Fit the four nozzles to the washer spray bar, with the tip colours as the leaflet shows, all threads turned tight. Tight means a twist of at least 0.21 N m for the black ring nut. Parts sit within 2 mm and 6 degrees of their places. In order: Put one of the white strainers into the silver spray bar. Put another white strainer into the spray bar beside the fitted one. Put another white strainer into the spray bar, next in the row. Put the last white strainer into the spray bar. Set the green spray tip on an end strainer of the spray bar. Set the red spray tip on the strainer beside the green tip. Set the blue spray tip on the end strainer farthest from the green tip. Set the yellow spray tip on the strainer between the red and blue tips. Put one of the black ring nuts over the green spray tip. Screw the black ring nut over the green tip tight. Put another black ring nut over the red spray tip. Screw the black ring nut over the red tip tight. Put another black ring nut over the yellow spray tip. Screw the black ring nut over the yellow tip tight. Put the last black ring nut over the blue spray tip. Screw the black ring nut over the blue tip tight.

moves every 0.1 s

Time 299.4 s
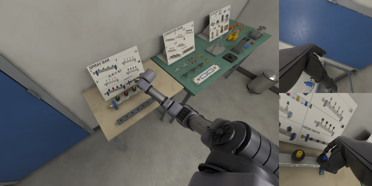C556 R505678391499600499490501599013t513527624i522566625m505544564r488542557l473539552e561641304 L375681206434572481566545439096t515512623i526395624m505394625r484394622l460398603e474648136 E447556

R498500499501552499500t505512497i499490497r500501499l500501499
R498500499501552500500t504511497i499491497l500501499
R498500499500552499500t504511498
R497499500500552499500t505512497i499491497
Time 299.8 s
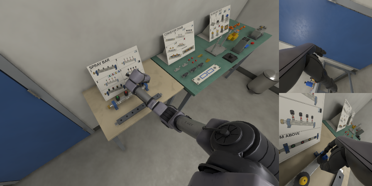C556 R505678390499600499561501579014t513526624i522566625m505545563r488543556l472540551e540640303 L375681206434572481566545439096t515512623i526395624m505394625r484394622l460398603e474648136 E447556

R497499500500552499500t505516496i499487496
R497499500500550499500t506518496i499486496
R498499501500545499500t506518495i499485495
R498499502500536499500t506518495
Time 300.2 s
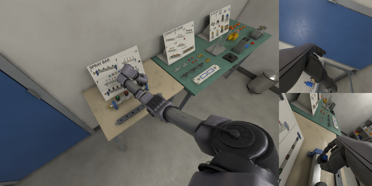C556 R504678389499600500598501522013t513527624i522566625m505545563r488543556l472540551e521625312 L375681206434572481566545439096t515512623i526395624m505394625r484394622l460398603e474648136 E447556

R499499502500520499500t506517495
Rt507516496i499485496
hold
R500499502
